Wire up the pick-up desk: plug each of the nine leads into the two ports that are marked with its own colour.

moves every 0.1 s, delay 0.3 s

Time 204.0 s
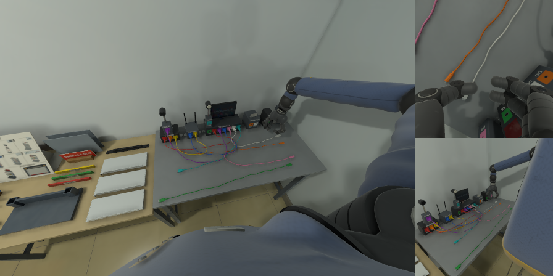C550 R620690421500600502432498574022t500477658i515522660m485521660e663562329 E488550

R515511500501511499500
R506505499
hold
R499498500500500499500
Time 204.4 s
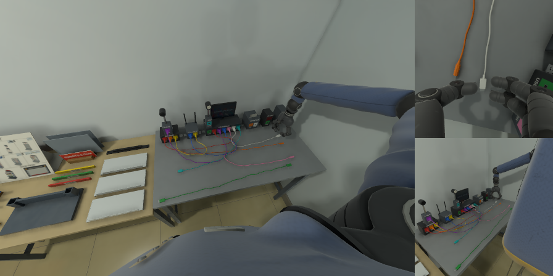C550 R636699423503600501460500592022t500477658i515522660m485521660e664567327 E488550

hold
hold
hold
hold
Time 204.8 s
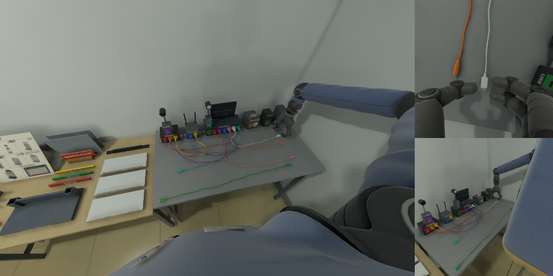C550 R637700424503600501463500593022t500477658i515522660m485521660e664568328 E488550

R499497498
hold
R499497499
hold
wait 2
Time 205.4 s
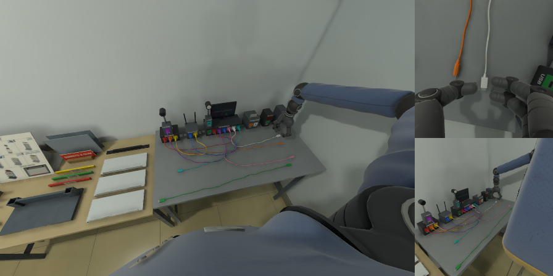C550 R637700423503600501463500593022t500477658i515522660m485521660e664568328 E488550

R499509499499500500500
R499520500498501499500
R498525501
R498521500t500504500i500496500m500496500
R499513499i500495500m500495500
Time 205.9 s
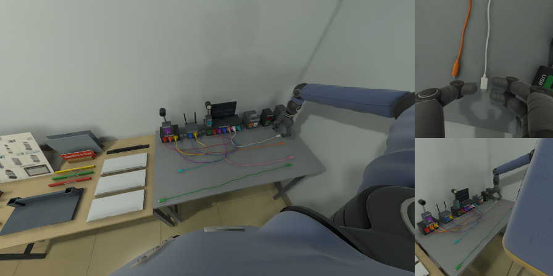C550 R637702424503600500463501593022t500477658i515522660m485521660e663568329 E488550

R500507498t500504500m500495500
Rt500503500i500495500m500495500
Rt500498501i500496501m500495500
Ri500496501m500500499
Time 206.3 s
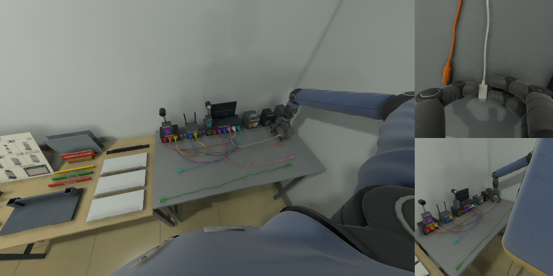C550 R637710424504600499464503593016t500480658i515518660m485518660e659573332 E488550

Ri500496501m500501500
Rt500499500i500496501
R499500498i500496501
Ri500496501
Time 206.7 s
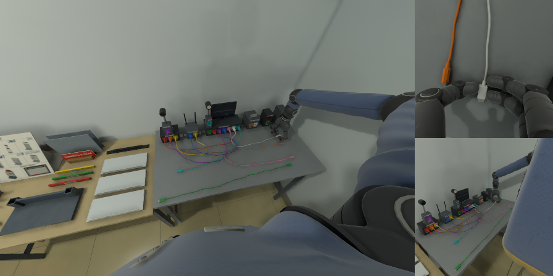C550 R637711424504600499464502593013t500479659i515514659m485516660e660573332 E488550

Ri500496501
Ri500496501
Rt500502500i500501501
Rt500510496i500495497m500493497
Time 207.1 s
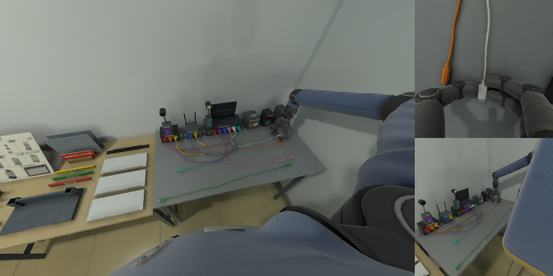C550 R637711424504600499464502593012t500479659i515510659m485516660e660573332 E488550

Rt500517491i500490494m500487494
Rt500522486i500484490m500482490
R499496498
R499491498500498500500t500520488
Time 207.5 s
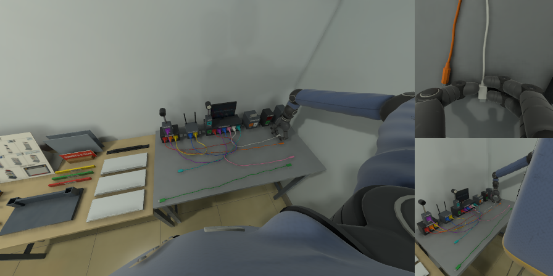C550 R637711424504600499464502593009t500481658i515508659m485516660e660573332 E488550

R496479499500491500500i500483491m500483491e501490501
R492468499500482500500
R484462498499473500500t500521487i500483490m500482491
R479463498499467500500
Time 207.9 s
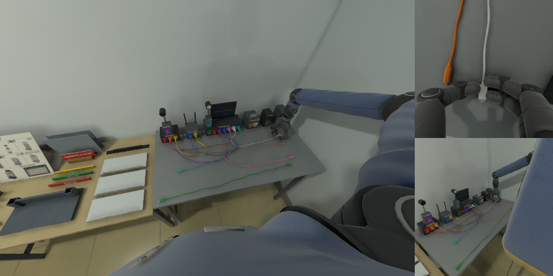C550 R636709424504600499461502592007t500482658i515508659m485515660e660572331 E488550

R472472498499463500500i500482488m500482490
R467483499499463500500e493491509
R462491499499464500500e489494514
R458494499499464500500t500522486i500481488m500481490e488498514
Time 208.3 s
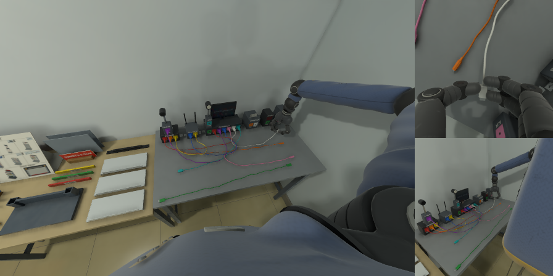C550 R630694424504600501428502569006t500483659i515508661m485515660e662565330 E488550

R457498499500464500500e487499515
R458500502500465501500
R464503508499471501500
R471507513499478500500t500522485i500480487m500480489
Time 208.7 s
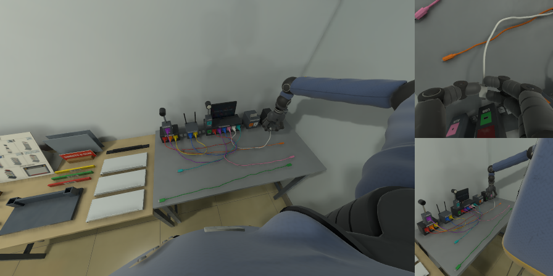C550 R614691424504600502403503523006t500483659i515508661m485515661e659562334 E488550

R479510518500488500500
R486511520
R493509516
R496505510
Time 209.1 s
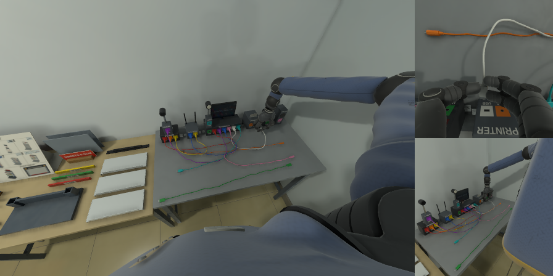C550 R600694428503600503401503485006t500483660i515508662m485515661e652562342 E488550

R498501504
hold
hold
hold
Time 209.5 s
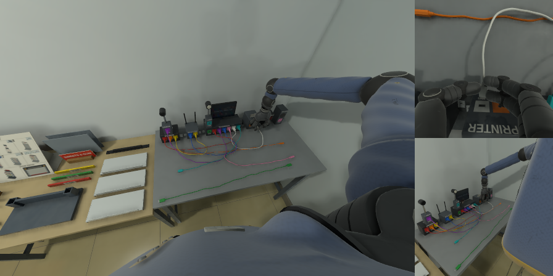C550 R597698434502600503401503484006t500483660i515508662m485514661e646565347 E488550

R500497500509498497500
R499496502516497494500e516498486
R499496502513498495500e510498491
R497497504506499498500
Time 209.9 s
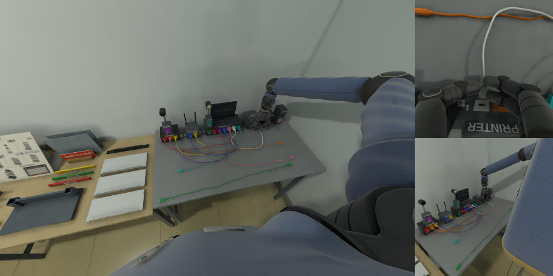C550 R597698435502600504401503484006t500483660i515508662m485514661e646565347 E488550

R498499506
R498500505
Rt500523484i500480486m500480488
hold
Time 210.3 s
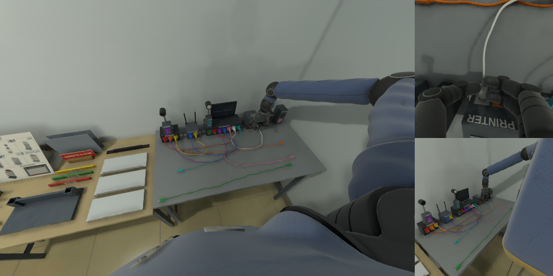C550 R597697437508598519402511482006t500483660i515508662m485514661e650564344 E488550

hold
hold
R499498501
R499498503
R498498506
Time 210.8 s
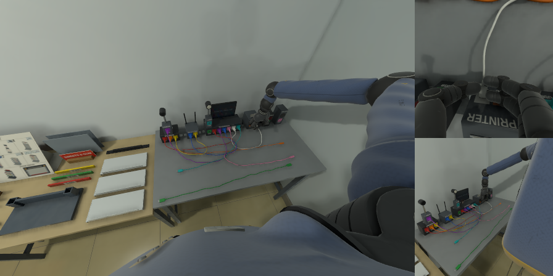C550 R597697438508598519402511482005t500483660i515508662m485514661e649564344 E488550

R498498508
R497498508
R497498508
hold
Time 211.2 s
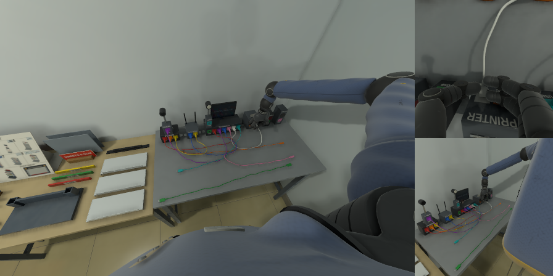C550 R597697439508598518402511482006t500483660i515508662m485514661e649564345 E488550

hold
hold
R499498503t500521486i500483488m500482490
R499498500t500511493i500495493m500492494
R499498499t500499499i500509497m500503498
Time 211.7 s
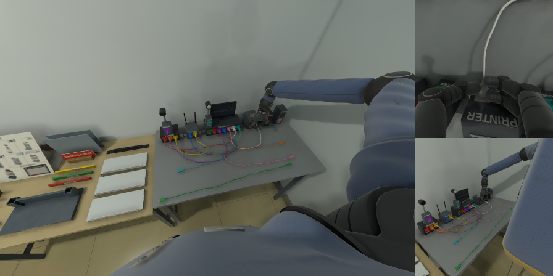C550 R597697440508598518402511482006t500483660i515508663m485514661e648564347 E488550

Rt500494500i500514498m500507499
R498497499t500493500i500514499m500508500
Rt500493500i500509500m500506501
Rt500498499i500503500m500502500
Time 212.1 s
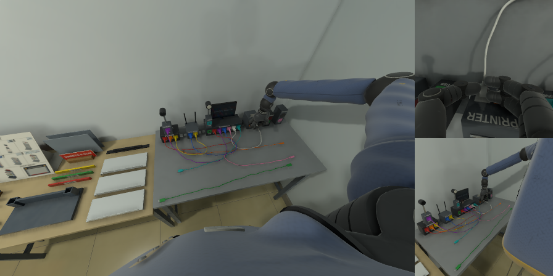C550 R597698439508598519402511482008t500483659i515511660m485515659e648564345 E488550

hold
hold
hold
hold
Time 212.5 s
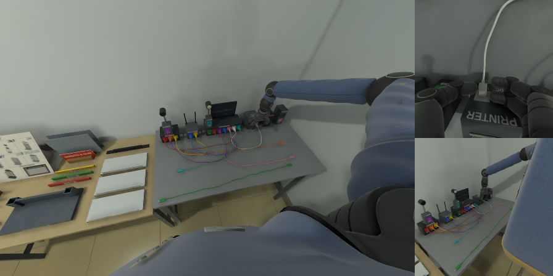C550 R597697439508598519402511482023t500476659i515522660m485522660e649564345 E488550

R500499499
hold
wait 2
R499494498
R500489495
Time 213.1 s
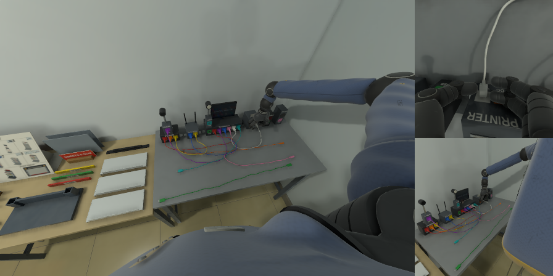C550 R597698439508598518402511482022t500477658i515522660m485522660e649564345 E488550

R502482486500500501500
R505478476500501503500
R511479468499504504500e526491474
R517484465498509504500e525494473
R521491469498518503500e519499478
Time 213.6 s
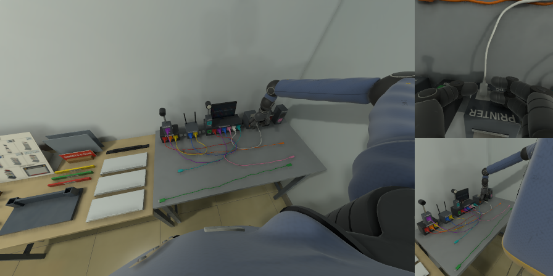C550 R598694437507598518402511482022t500477658i515522660m485522660e651563342 E488550

R523497477497528502500e511500487
R526501481497533502500
R527500484497534502500
R529501482497534502500
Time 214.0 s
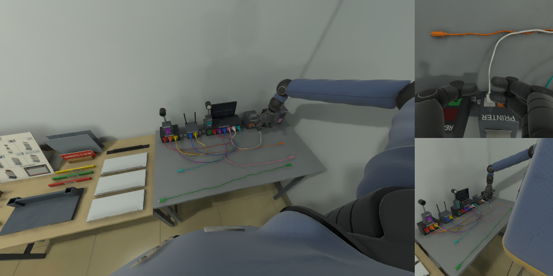C550 R604688424504598517400505495022t500477658i515522660m485522660e661561332 E488550

R528501483497534502500
R528504483498534502500
R527506484498534502500e507502490
R525509484499533502500
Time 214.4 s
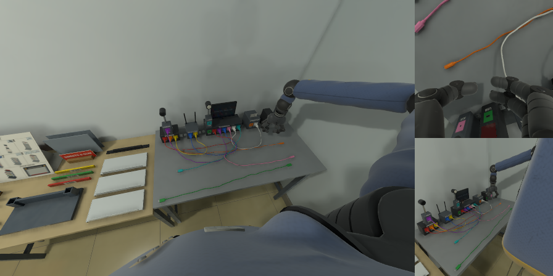C550 R615689417507599510409503542022t500477658i515522660m485522660e666561326 E488550

R524511486499533502500
R523515485500532503500
R520515487500529503500
R515512490500522502500
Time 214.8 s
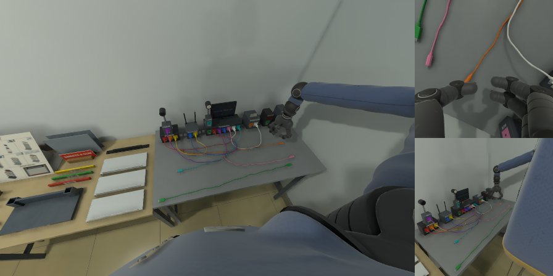C550 R627692410507600504440501580022t500477658i515522660m485522660e669562321 E488550

R509507494500514501500
R503502497501507500500
hold
hold
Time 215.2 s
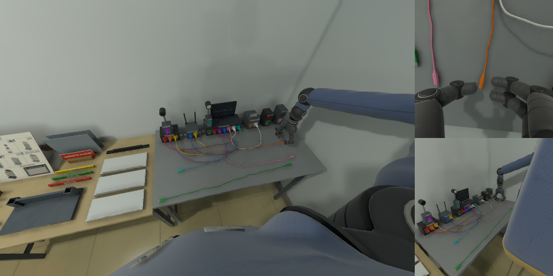C550 R635698405504600500477500597022t500477658i515522660m485522660e672564316 E488550

hold
hold
R498509500499501500500
R496520500498502500500
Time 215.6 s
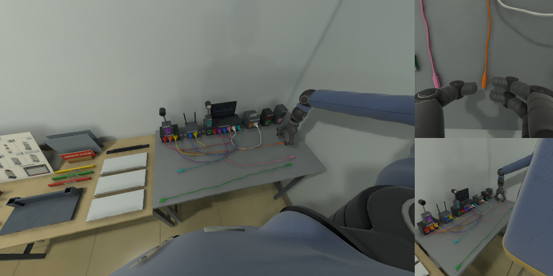C550 R636699405504600501483500599022t500477658i515522660m485522660e673565315 E488550

R496524500498502500500e488510517
R499520499t500505500i500496500m500496500
R499513499t500506500i500495500m500495500
R500507498500500499500i500495500
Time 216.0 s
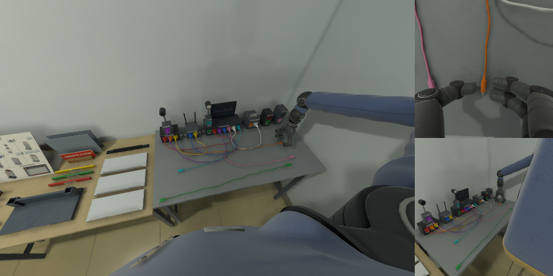C550 R635705405503600499485502599022t500477658i515522660m485522660e671567318 E488550

Rt500504500i500495500m500495500
R500501498i500496501m500495500
Rt500503500i500496501m500495500
Rt500498500i500496501m500495500
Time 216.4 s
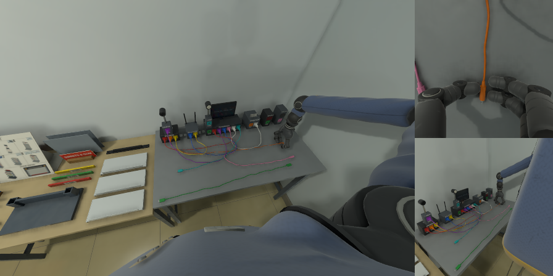C550 R635710406504600498485502599013t500482658i515517659m485517660e669569320 E488550

Ri500496501m500501500
Ri500496501
Ri500496501
hold
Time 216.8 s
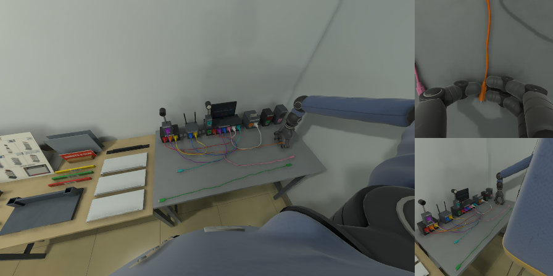C550 R636710406504600498485502599007t500483658i515513659m485513660e669569321 E488550

Ri500496501
Rt500504499i500499500m500497499
R500499497t500512494i500494496m500491496
R500496497t500519489i500488493m500485492
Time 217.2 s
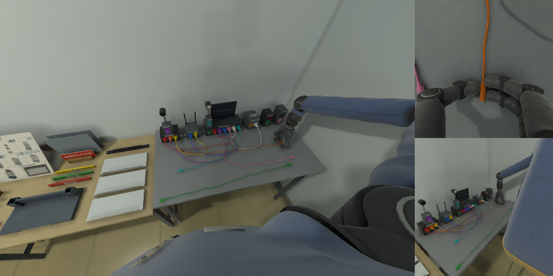C550 R636711406504600498485502599008t500482658i515509659m485514660e669569321 E488550

R499490498499498500500t500520487i500485491m500484491
R496479500499491500500t500519488m500484491
R492470502498482500500
R487464504498474499500i500484491m500484491
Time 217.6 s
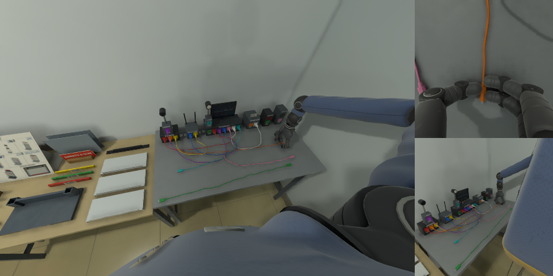C550 R636710405504600498485503599002t500486657i515509659m485512659e669569320 E488550

R481465506497469499500t500519488e492488514
R475473508496466498500m500483491
R470482510496466498500
R466490511497466497500
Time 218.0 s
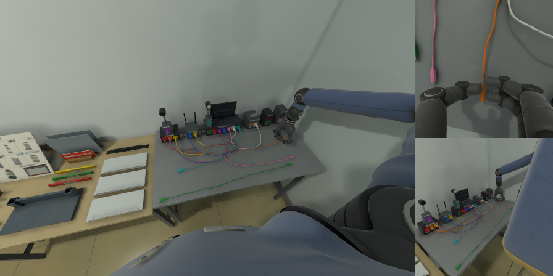C550 R632698407505600497458505591002t500486657i515509659m485512659e669565320 E488550

R464495512498466497500
R461497512498466497500e474498531
R459497513498467497500
R458497513498467497500
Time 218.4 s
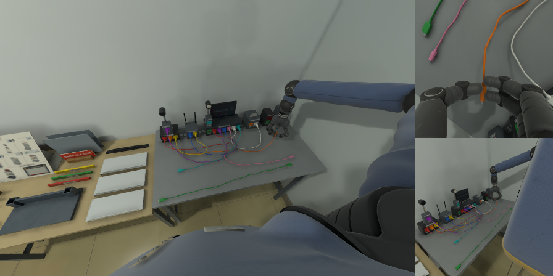C550 R620691411510599497420510559002t500486657i515509660m485512660e664561328 E488550

R460499513499466497500
R464501515500466497500
R468504517500470497500e476500522
R475506519500480498500
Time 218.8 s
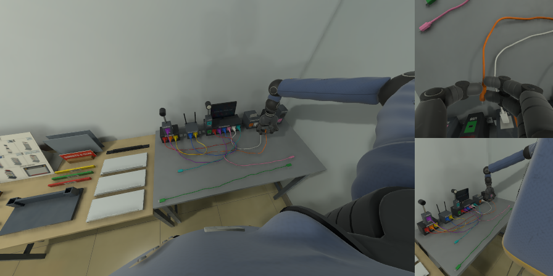C550 R604692417516599500402515515002t500486657i515509660m485512660e654561340 E488550

R480508520501489499500
R487510520
R492510518
R495507514
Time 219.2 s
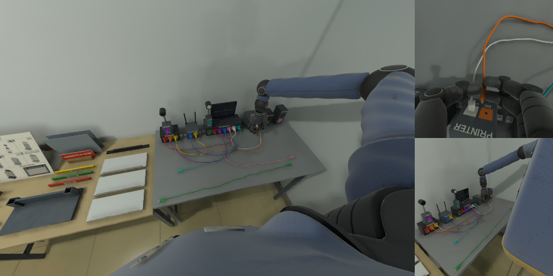C550 R592694425518598506404519478002t500486657i515509660m485512660e644561349 E488550

R497503507
hold
hold
R500498499
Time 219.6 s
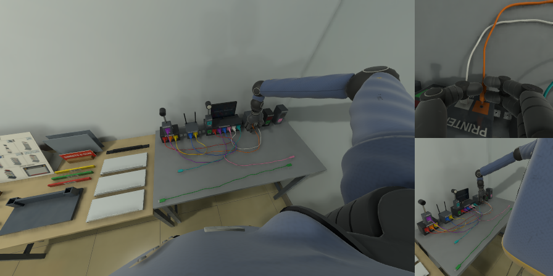C550 R589698432518598506405519477002t500486657i515509660m485512660e638564354 E488550

hold
R499499501499501500500
R499498503497503499500
R498498505496503499500
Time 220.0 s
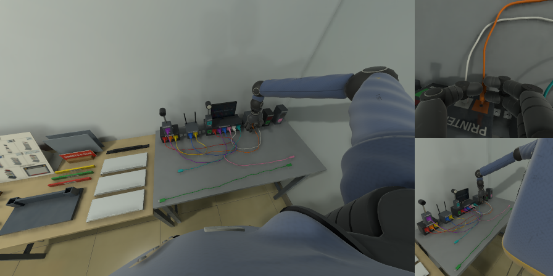C550 R589699433518598507405519477002t500486658i515509660m485512660e637564354 E488550

R498499506497502499500
R498499505
R498498506
R498498506
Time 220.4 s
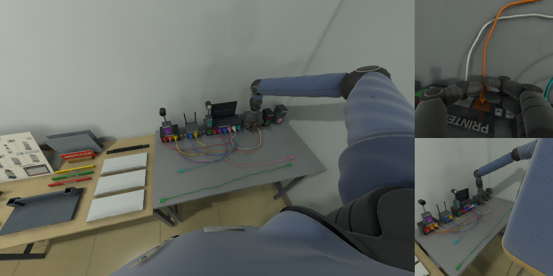C550 R589699434519598502404519479002t500486658i515509660m485512660e634565357 E488550

R497498508
R497498509
R497498510
R497498509t500520487i500483490m500482490
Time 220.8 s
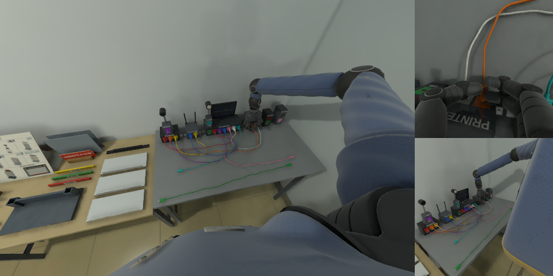C550 R588699436519598501404519479002t500486658i515508660m485512660e631565359 E488550

hold
hold
R498498503t500518488i500484490m500483490
R499498500t500509493i500493494m500491494e499498501
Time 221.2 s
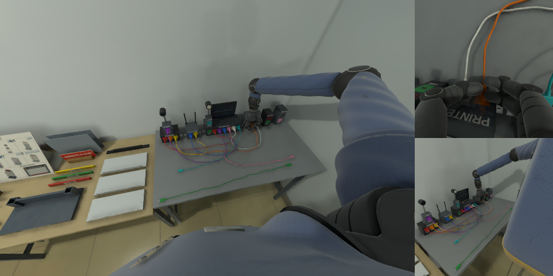C550 R588699438519598501404519479001t500487658i515509660m485512660e630566360 E488550

R499498500t500497500i500506499m500503499
Rt500491502i500512500m500509500
Rt500490502i500514501m500510500
Rt500490502i500510502m500509501
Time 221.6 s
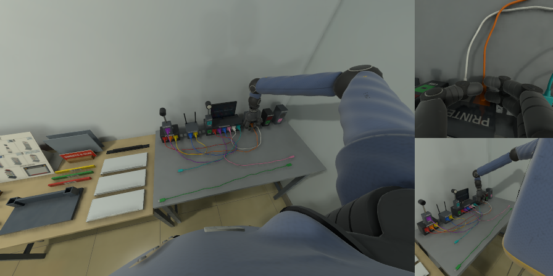C550 R588699438519598502404519479002t500486658i515509660m485512660e630565360 E488550

Rt500494501i500504501m500508501
Rt500496500m500507501
R498497499
R498494498
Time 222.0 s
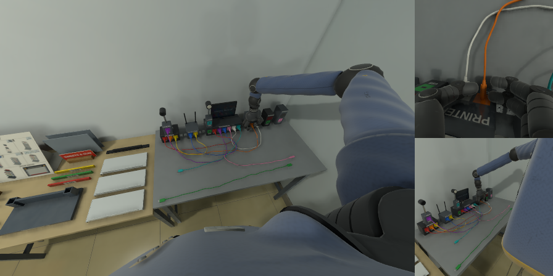C550 R588699438519598502404519479021t500477659i515522660m485520659e630564359 E488550

R499489496
R501482487500501502500t500501500m500501500
R506478476499501505500t500502500m500499500
R513479463498503507500m500497500
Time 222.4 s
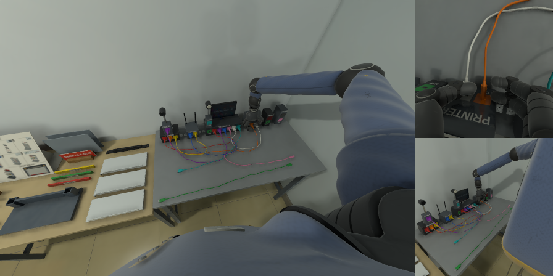C550 R588698437519598502404519479026t500475658i515522660m485525660e630564359 E488550

R520483457499508507500t500502500m500496500
R531490455500518505500e544498461
R540495455500527504500e544499457
R543497458501532503500e540501458
